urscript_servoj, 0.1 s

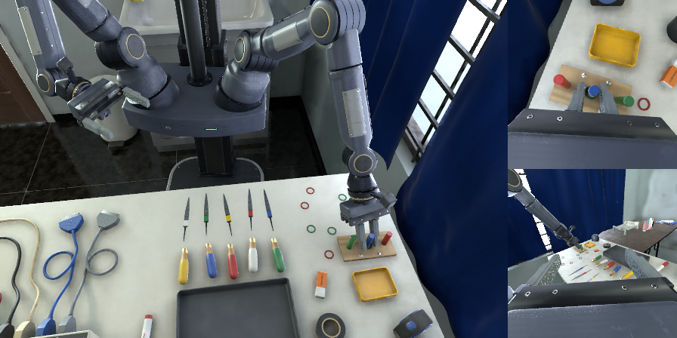R joints 18 11 1 137 90 64 26, 388 -89 1080, 48 88 -7, 88 -48 -2, 110. L joints 23 42 -16 93 57 3 109, 551 499 826, 53 22 -82, 38 -93 0, 23. Torso joints 504. Camera 980 223 1616, -64 -2 -77, -4 100 0
servoj([0.3078, 0.1847, 0.0259, 2.3934, 1.5720, 1.1162, 0.4571]) # right
rq_move(0) # right
servoj([0.3988, 0.7263, -0.2785, 1.6167, 1.0001, 0.0438, 1.9044]) # left
rq_move(201) # left
set_torso([0.504])

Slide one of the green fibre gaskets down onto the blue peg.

servoj([0.4014, 0.7281, -0.2767, 1.6149, 0.9997, 0.0439, 1.9034]) # left
rq_move(166) # left
